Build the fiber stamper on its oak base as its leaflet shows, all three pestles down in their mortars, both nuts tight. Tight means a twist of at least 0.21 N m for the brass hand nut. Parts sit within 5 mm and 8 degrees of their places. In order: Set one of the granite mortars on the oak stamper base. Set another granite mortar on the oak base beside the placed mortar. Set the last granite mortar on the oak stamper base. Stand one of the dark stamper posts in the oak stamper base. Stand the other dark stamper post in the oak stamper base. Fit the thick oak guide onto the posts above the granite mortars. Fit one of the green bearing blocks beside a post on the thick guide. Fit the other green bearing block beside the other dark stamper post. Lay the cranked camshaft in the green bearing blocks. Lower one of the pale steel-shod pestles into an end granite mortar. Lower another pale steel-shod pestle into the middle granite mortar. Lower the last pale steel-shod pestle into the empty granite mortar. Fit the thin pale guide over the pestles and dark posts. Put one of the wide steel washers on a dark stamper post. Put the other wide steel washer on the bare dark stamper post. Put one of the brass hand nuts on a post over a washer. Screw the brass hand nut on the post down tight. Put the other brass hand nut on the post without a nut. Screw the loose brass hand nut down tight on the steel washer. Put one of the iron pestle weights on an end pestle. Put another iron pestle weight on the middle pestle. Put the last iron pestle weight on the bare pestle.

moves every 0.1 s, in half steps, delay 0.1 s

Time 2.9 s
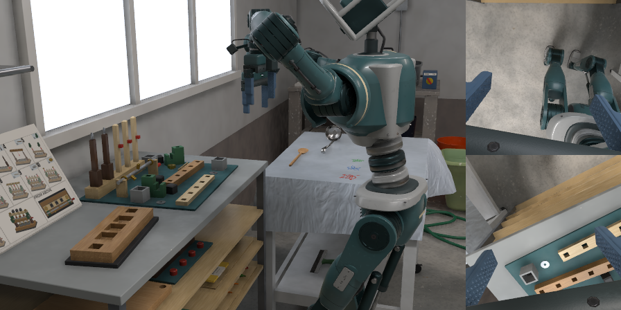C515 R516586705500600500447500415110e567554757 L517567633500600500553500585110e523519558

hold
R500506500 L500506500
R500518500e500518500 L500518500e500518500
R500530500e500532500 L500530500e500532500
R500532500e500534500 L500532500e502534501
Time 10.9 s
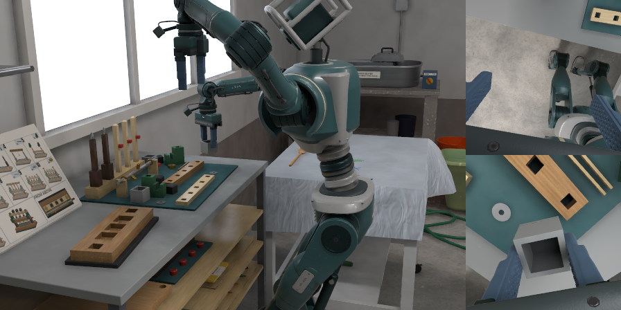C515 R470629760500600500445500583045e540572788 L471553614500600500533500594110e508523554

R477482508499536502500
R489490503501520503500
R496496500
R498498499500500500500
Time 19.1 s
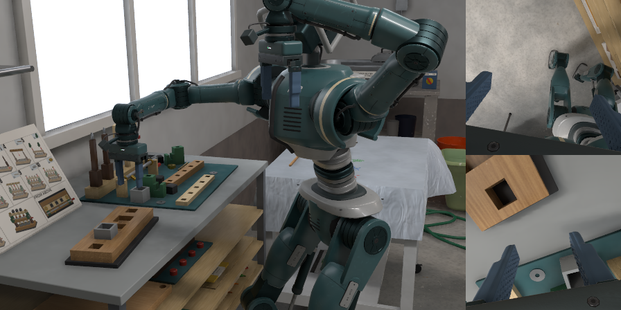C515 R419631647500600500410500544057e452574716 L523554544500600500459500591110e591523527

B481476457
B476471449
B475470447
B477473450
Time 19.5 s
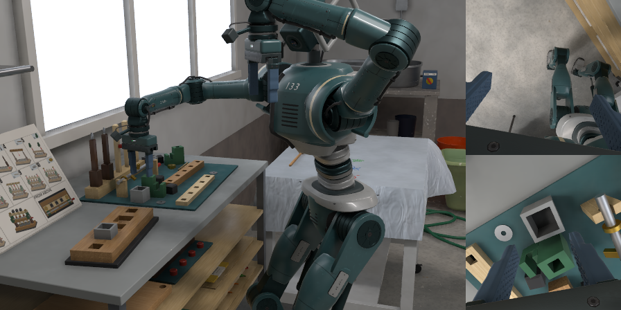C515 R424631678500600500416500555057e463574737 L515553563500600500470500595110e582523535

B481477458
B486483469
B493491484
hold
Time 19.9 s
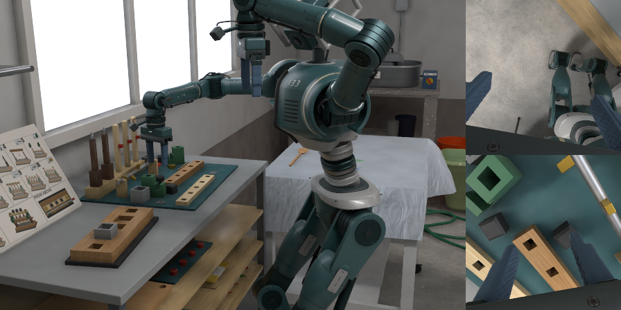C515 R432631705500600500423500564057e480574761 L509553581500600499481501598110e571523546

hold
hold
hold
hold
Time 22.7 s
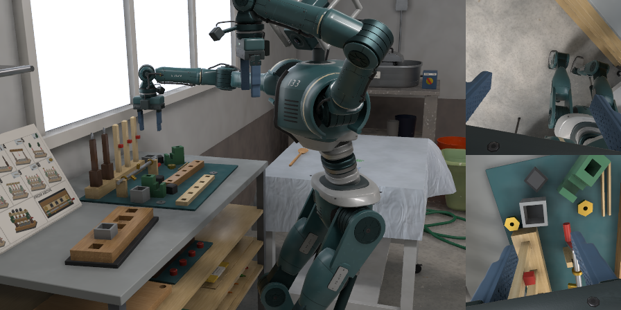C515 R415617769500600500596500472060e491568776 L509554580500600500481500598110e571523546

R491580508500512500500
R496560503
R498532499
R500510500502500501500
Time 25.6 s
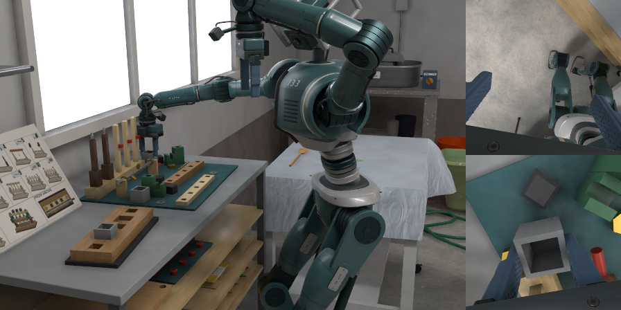C515 R413641771499600500593500463045e488578772 L509554580500600500481500598110e571523546

R505390496500494500500
R512398486501484498500
R532438468501458498500
R550478448500434500500
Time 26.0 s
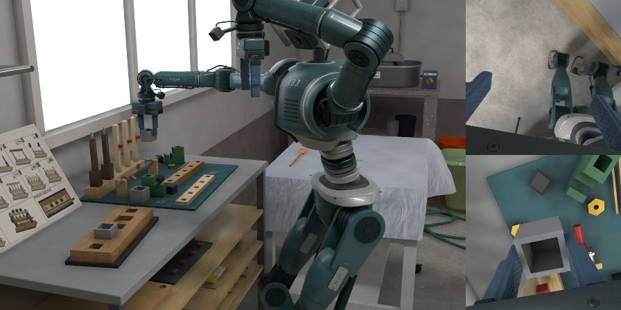C515 R414618769499600500595501469045e490569775 L509554580500600500481500598110e571523546

R554500436498424499500
R552506433498422499500
R548510431498422499500
R545512429500422500500
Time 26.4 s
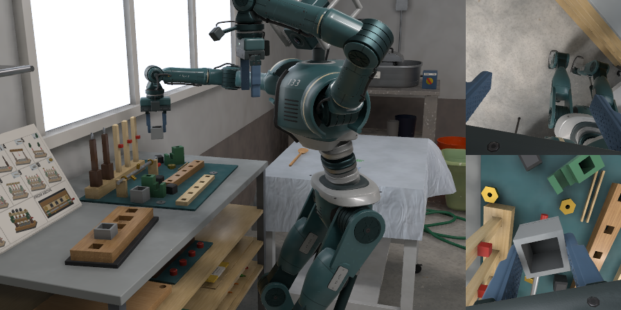C515 R425616757499600500598501521045e496569781 L509554580500600500481500598110e571523546

R540510429500420500500
R538510429501422498500
R533510429499422497500e489498491
R528510426498422499500e483498486
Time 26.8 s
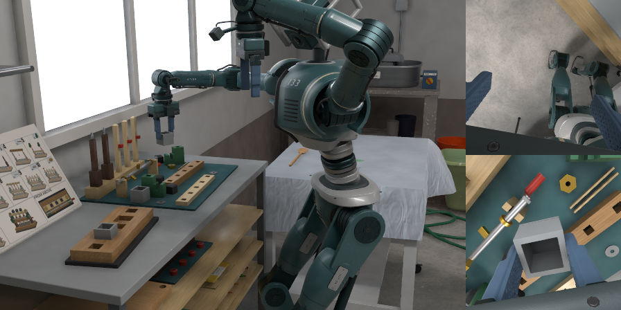C515 R434618741499600501569500572045e498570782 L509554580500600500481500598110e571523546

R524510424500422500500e479502481
R523510423500422500500e474506476
R518508423500424500500e472504473
R514510423500422500500e469502469
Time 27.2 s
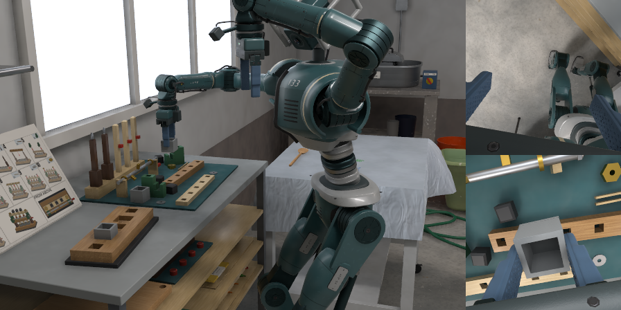C515 R440621723499600500510500600045e491570776 L509554580500600500481500598110e571523546

R510510421500422500500
R507510419498422499500
R502510419498422499500
R498510418500422500500
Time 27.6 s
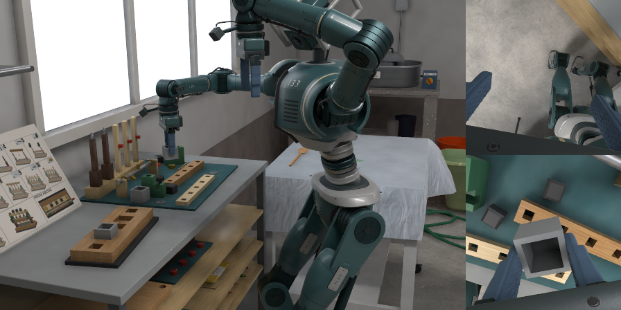C515 R442623708499600500459499591045e485571770 L509554580500600500481500598110e571523546

R494508416500422500500
R493508418500426500500
R493508432499438502500
R494506450499454502500
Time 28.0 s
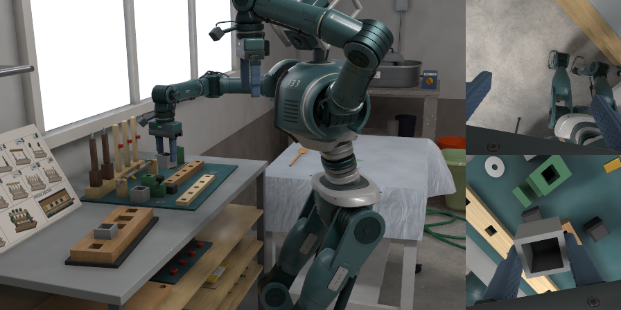C515 R441625690500600501416500554045e477572756 L509554580500600500481500598110e571523546

R497502473500474500500
hold
R500498500
hold
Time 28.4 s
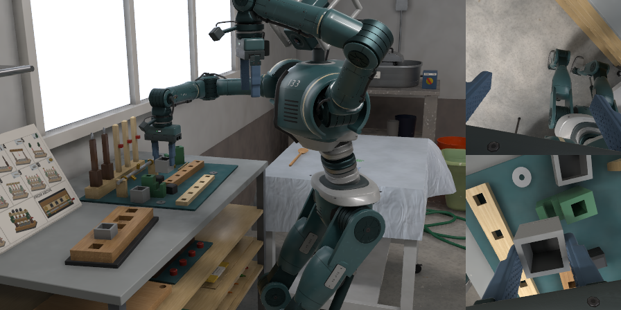C515 R440626683500600501406499534045e474573750 L509554580500600500481500598110e571523546

hold
B502503501
B505508503
B509513506
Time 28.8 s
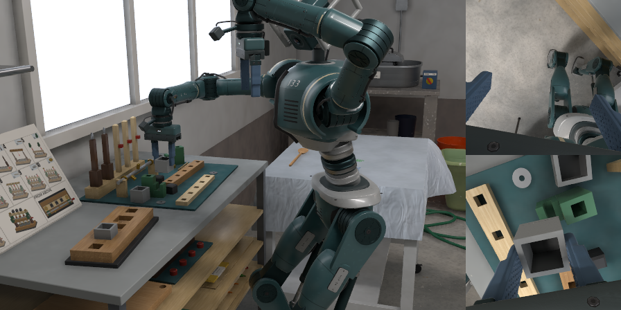C515 R440626682499600500406499534045e474573750 L509553580500600500481500598110e571523546

R499500497500500500500 B513518508
B516522510
B518526512
B520530514
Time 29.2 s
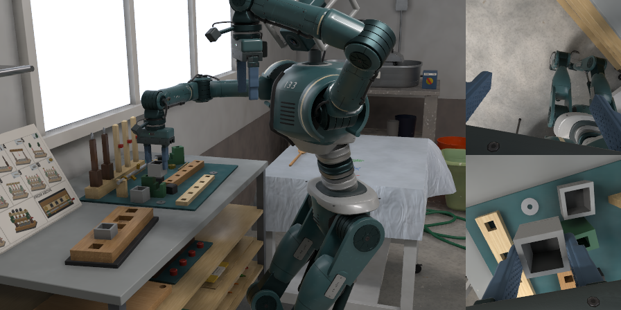C515 R434626667499600500405499531045e466573735 L507553567500600500478500598110e570523534

B522533515
B524535515
B525536516
R500498500 B525537516
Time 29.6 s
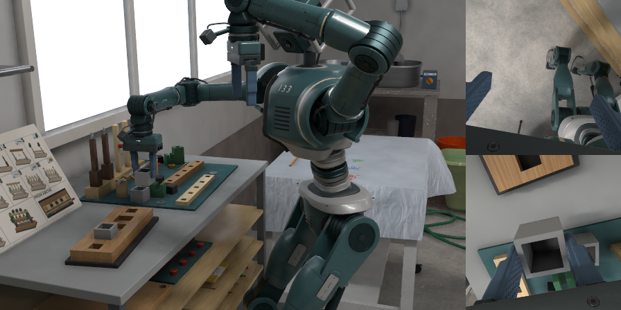C515 R428626647499600500404499527045e459573720 L504554550500600500474500597110e569523522

B525537516
B525536516
B524534516
B522532515
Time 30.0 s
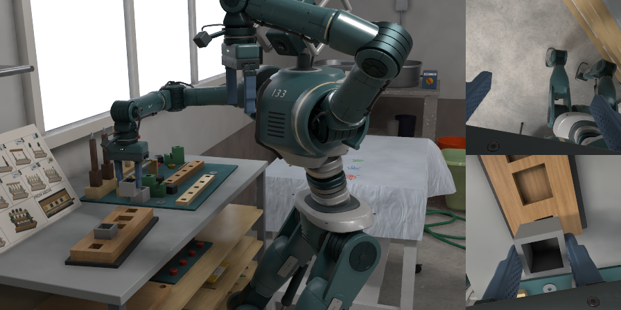C515 R421626619499600500402499522045e447573691 L502554526500600500469500595110e568523501

B519529513
B517525511
B514521509
B511516507
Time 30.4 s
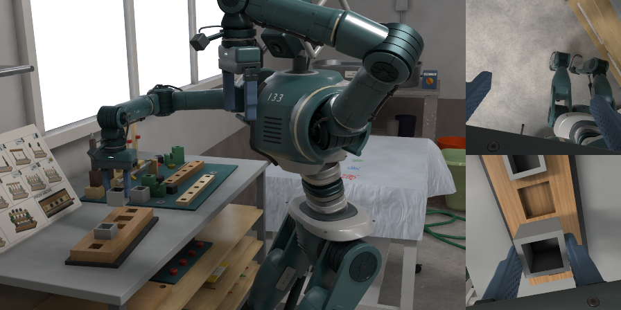C515 R417626602499600500402499518045e440573674 L502554511500600500466500594110e569523488

B508511505
B504505503
hold
hold
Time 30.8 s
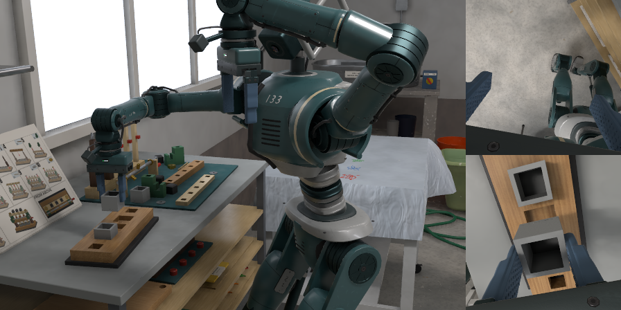C515 R416626597499600500402499517045e439573669 L502554507500600500465500594110e569523485

hold
hold
hold
hold
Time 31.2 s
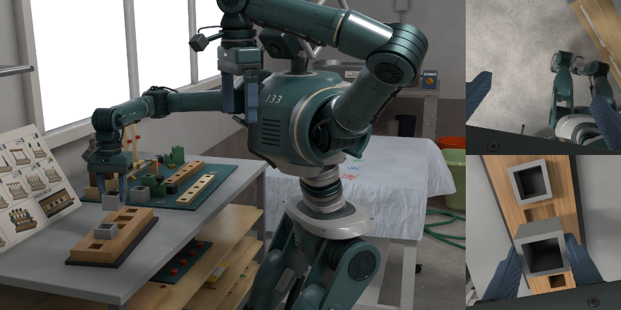C515 R416626597499600500402499518045e439573670 L502554508500600500465500594110e569523485

hold
R501520498
R502542497
R502548497
R499540497
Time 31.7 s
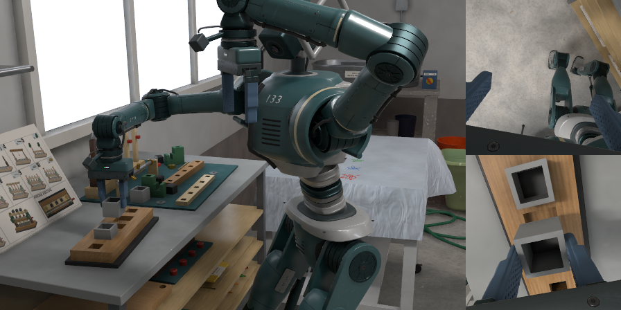C515 R417632597500600500402499517045e439575669 L502554508500600500465500594110e569523485

R501524498
hold
R500498500
hold
hold
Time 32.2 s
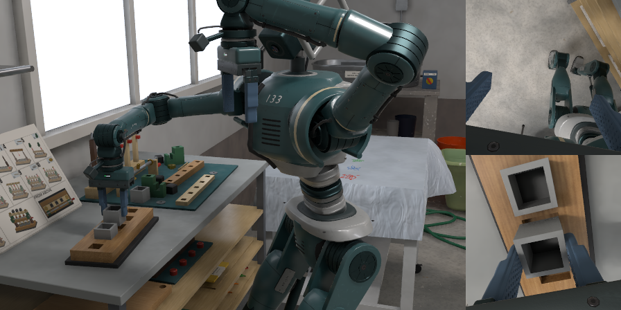C515 R417636596499600500402499517045e439577669 L502554508500600500465500594110e569523485

hold
R499510502
R499520502
R500524500
R500522500
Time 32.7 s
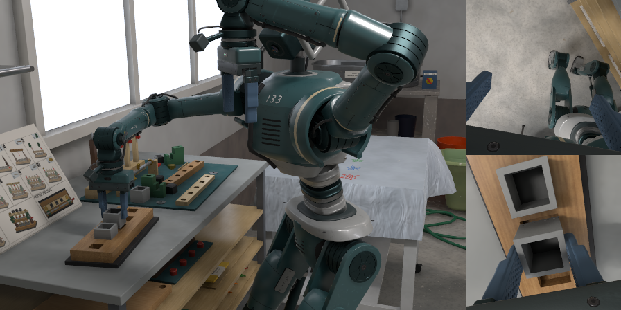C515 R417639597499600500402499518045e439578669 L502554508500600500465500594110e569523485

R500522500
R500518500
R500510500
hold
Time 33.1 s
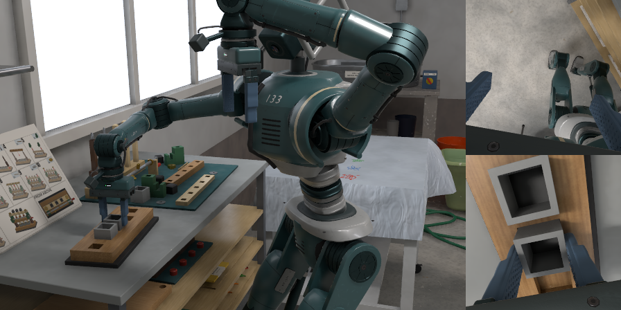C515 R416643597499600500402499517045e439581668 L502554508500600500465500594110e569523485

hold
R500502500500500500514
R500502500500500500512
hold
hold
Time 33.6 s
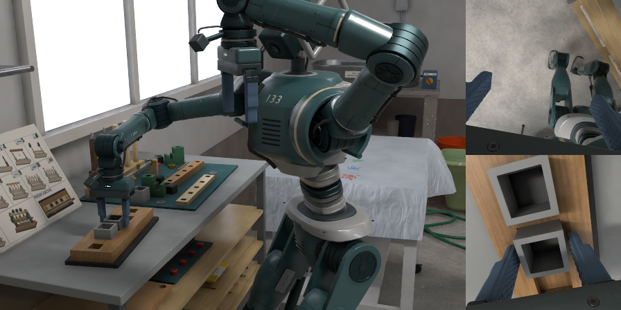C515 R416643597500600500402500517057e439581668 L502554508500600500465500594110e569523485

R500486500
R500458500
R500438516500502500509
R502434545500504500500
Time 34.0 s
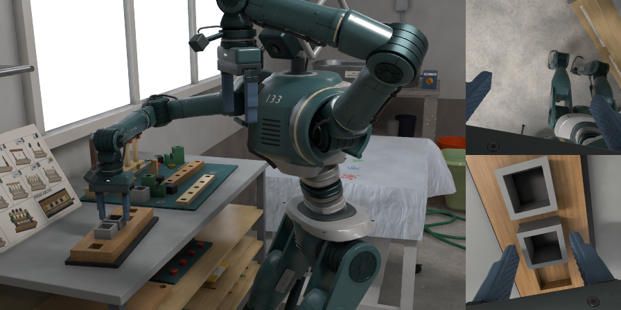C515 R417637597499600500402499518057e439579669 L502554508500600500465500594110e569523485

R504450574500504500500
R504474590501506498500
R506490600501508498500
R505494601500508500500
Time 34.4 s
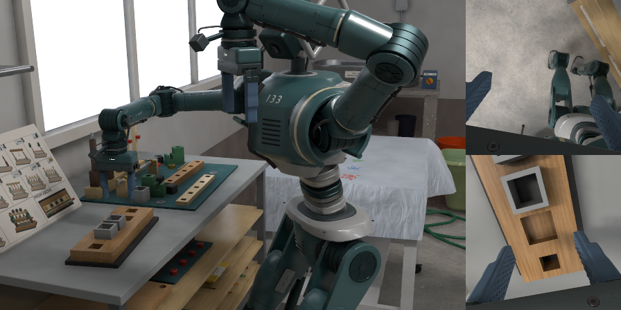C515 R417628613500600500402500522066e443574682 L502554508500600500465500594110e569523485

R504494603500506500500
R505494601501506498500
R507494602501508498500
R507494602500508500500
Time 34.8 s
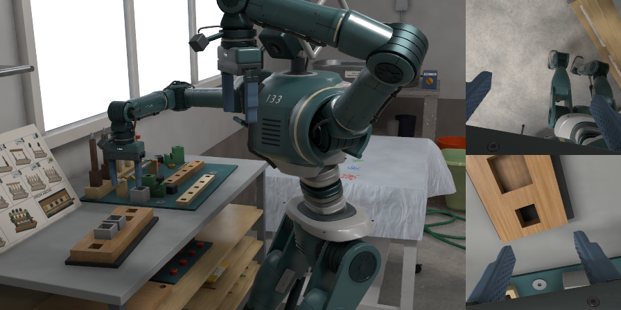C515 R418627635500600500404500527066e453573700 L502554508500600500465500594110e569523485

R505494601500508500500
R505494601501508498500
R504502599501506498500
R504516594500506500500
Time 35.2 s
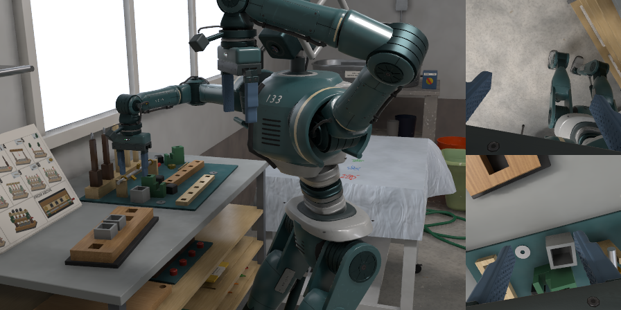C515 R420626660500600500405500533066e470571717 L502554508500600500465500594110e569523485

R504530574500506500500
R501542539
R499538513
R501520503
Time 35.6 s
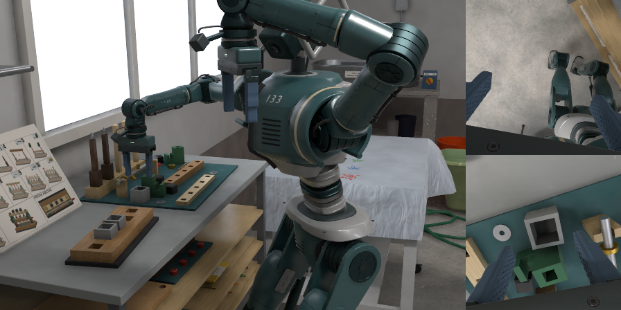C515 R420633671500600499406500535066e476571721 L502553508500600500465500594110e569523485

R500504500
hold
hold
hold
R500520500502500501500
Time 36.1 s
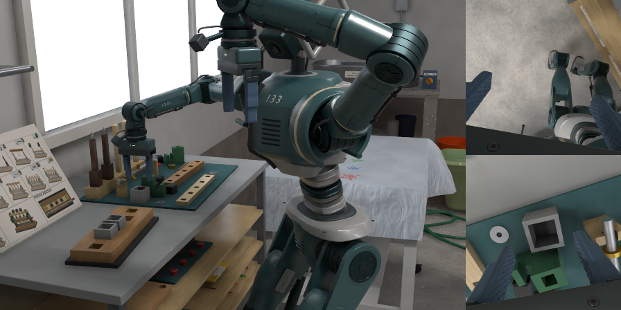C515 R420634671500600500406500535066e476571721 L502554508500600500465500594110e569523485

R500540500
R499550502
R499548502
R500538500
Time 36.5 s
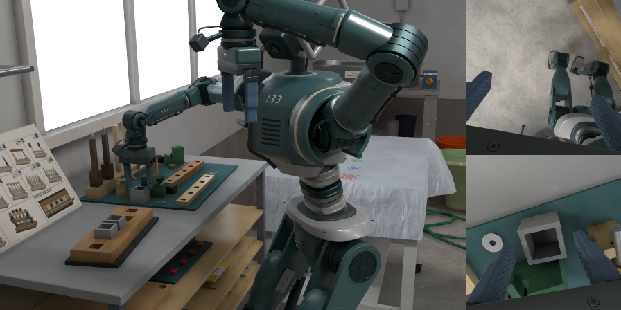C515 R420643671500600501406500535066e475572720 L502554508500600500465500594110e569523485

R501524498
R500512500
hold
R500500500
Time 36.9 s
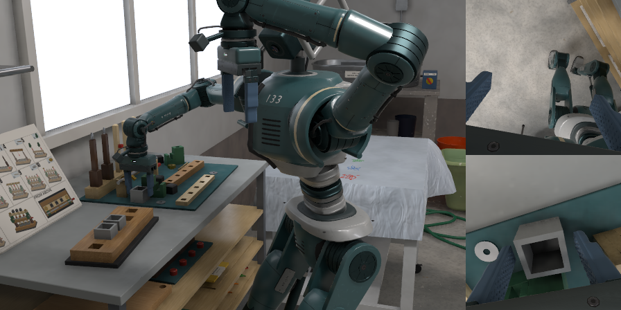C515 R420647671500600501406499535066e474573720 L502554508500600500465500594110e569523485

R500498500500498500469
hold
R500500500
hold
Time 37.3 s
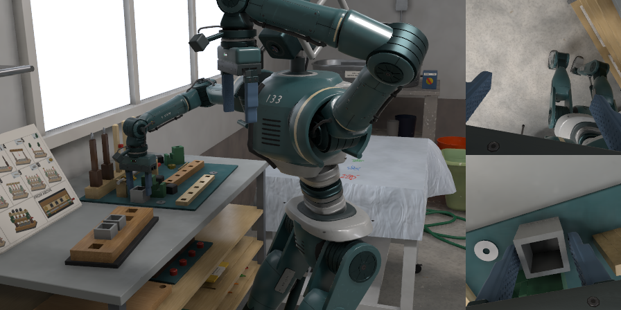C515 R420647671500600501406499534046e475573720 L502554508500600500465500594110e569523485

hold
hold
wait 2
R500474500
R500446500
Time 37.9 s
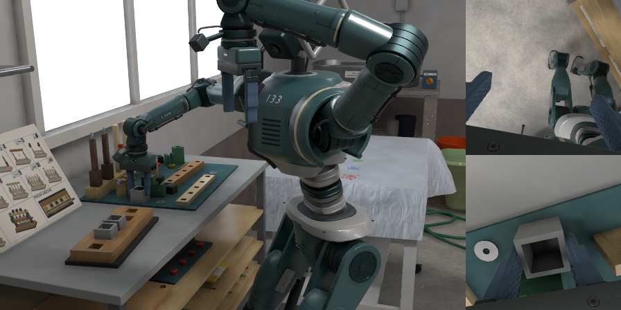C515 R420645671500600501406500534045e475573720 L502554508500600500465500594110e569523485

R500420500
R501410494
R499418469500498500500
R498440442500496500500e462492478
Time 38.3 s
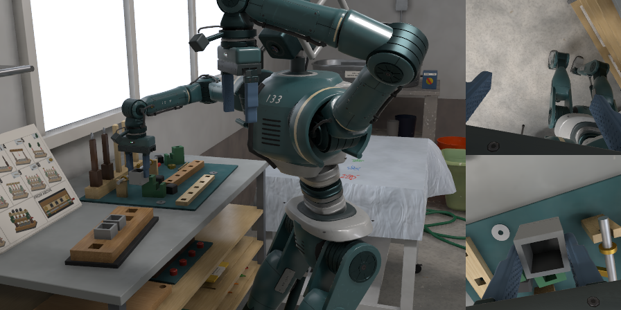C515 R420630670499600500406499534045e476571721 L502553508500600500465500594110e569523485

R498470418503494499500e444496464
R497492407500492500500e439502454
R499504403500492500500e439506449
R499504403500492500500
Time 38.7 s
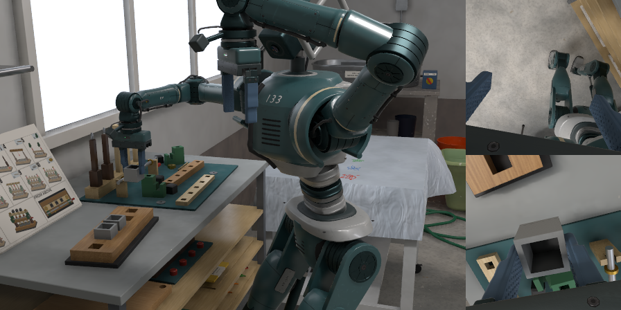C515 R420624652499600501404499529045e466570714 L502554508500600500465500594110e569523485

R499506401500490500500
R499506401498492499500
R499504401497492501500
R497506404499492502500
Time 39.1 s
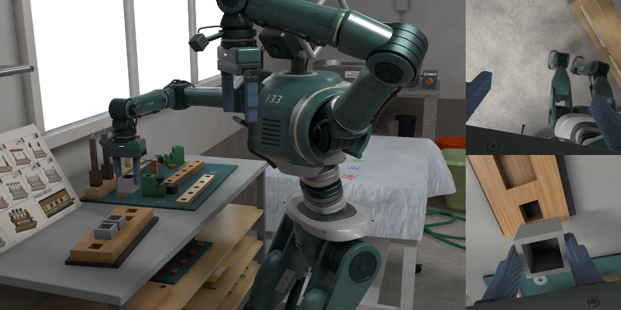C515 R420625630500600501403500524045e453572700 L502554508500600500465500594110e569523485

R498520409500492500500
R499538424500492500500
R499546453
R501544482
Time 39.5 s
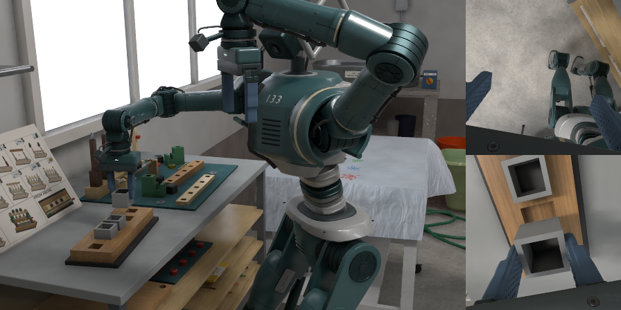C515 R419631612500600501402499518045e444575685 L502554508500600500465500594110e569523485

R500526496e499504497
R500510500
hold
hold
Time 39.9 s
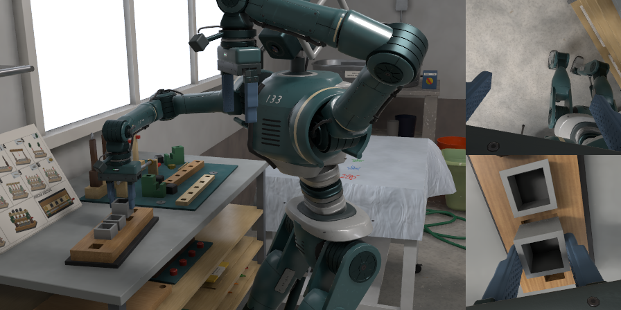C515 R419636611499600501402499518045e443577682 L502554508500600500465500594110e569523485

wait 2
R502510501
R501520503498500499500
R499522502
R500518500
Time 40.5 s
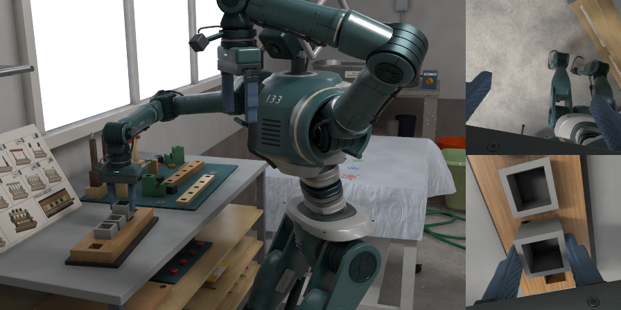C515 R419639611500600500402500518045e443578683 L502554508500600500465500594110e569523485

R500520500
R500518500
R500510500
hold
